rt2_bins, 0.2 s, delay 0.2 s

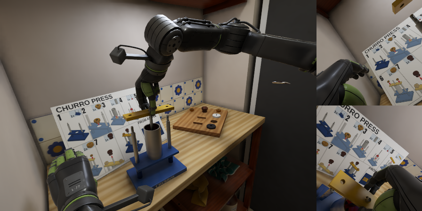R 477 100 249, -1 -5 -100, 96 -27 0, 31, tips 16 23 125, 23 69 126, 6 69 125, -10 43 56, -22 42 51. L 511 319 131, 76 -14 -64, -63 11 -77, 96, tips 15 12 123, 21 -106 124, 4 -106 125, -13 -107 122, -28 -104 102. Base. Camera 143 383 407, 68 -66 -32, -72 -69 -9

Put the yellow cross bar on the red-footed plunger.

0 128 128 125 128 128 128 213 128 128 128 128 128 128 128 128 128 128 128 128 128 128 128 128 128 128 128 128 128 0 128 128 128 128 128 128 128 128 128 128 128 128 128 128 128 128 128 128
